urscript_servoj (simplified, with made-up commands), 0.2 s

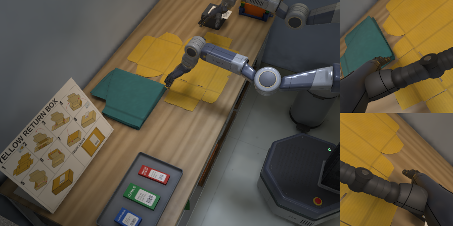R joints 0 71 -3 27 2 -74 1, 716 -188 888, -24 0 -97, 97 0 -24, 96, tips 122 1 32, 25 137 105, 4 153 102, -16 138 105, -33 115 95. L joints 14 81 -58 21 56 -76 5, 693 244 902, -37 0 -93, -93 -1 37, 96, tips 122 -1 31, 25 -136 105, 4 -153 102, -17 -137 105, -33 -114 95. Torso joints 558. Base. Camera 312 1185 2008, 27 -54 -79, -90 -44 -1
right: servoj([0.0014, 1.2315, -0.0501, 0.4698, 0.0405, -1.2922, 0.0228])
right: rq_move(0)
right: set_thumb([0.122, 0.001, 0.032])
right: set_index([0.025, 0.137, 0.105])
right: set_middle([0.004, 0.153, 0.102])
right: set_ring([-0.016, 0.138, 0.105])
right: set_little([-0.033, 0.115, 0.095])
left: servoj([0.2386, 1.4055, -1.0154, 0.3662, 0.9698, -1.3344, 0.0851])
left: rq_move(0)
left: set_thumb([0.122, -0.001, 0.031])
left: set_index([0.025, -0.136, 0.105])
left: set_middle([0.004, -0.153, 0.102])
left: set_ring([-0.017, -0.137, 0.105])
left: set_little([-0.033, -0.114, 0.095])
set_torso([0.558])
set_base([0.000, 0.000, 0.0000])

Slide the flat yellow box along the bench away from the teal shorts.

right: servoj([0.0020, 1.2407, -0.0529, 0.4581, 0.0434, -1.2896, 0.0230])
right: set_thumb([0.122, 0.001, 0.031])
right: set_index([0.025, 0.137, 0.104])
left: servoj([0.2399, 1.4125, -1.0282, 0.3646, 0.9840, -1.3367, 0.0850])
left: set_thumb([0.122, 0.000, 0.031])
left: set_index([0.025, -0.138, 0.104])
left: set_ring([-0.016, -0.136, 0.106])
left: set_little([-0.033, -0.115, 0.095])
set_torso([0.548])
set_base([0.000, 0.000, -0.0001])
